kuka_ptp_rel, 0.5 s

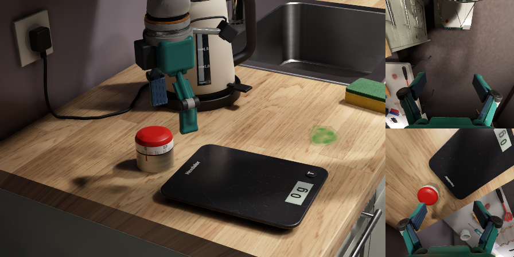R joints 46 19 73 -14 75 -10, 360 -596 114, 0 1 -100, 55 84 1, 96. L joints -39 33 83 -16 78 44, 437 -33 170, 0 0 -100, 0 100 0, 96. Torso joints 531. Camera 1077 -116 544, -75 -47 -46, -51 86 -3

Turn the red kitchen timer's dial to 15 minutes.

R: PTP_REL {A1 7.42, A2 5.21, A3 -7.37, A4 1.94, A5 0.18, A6 2.55}
L: PTP_REL {A1 0.04, A2 -0.08, A3 0.10, A4 0.01, A5 -0.05, A6 -0.03}
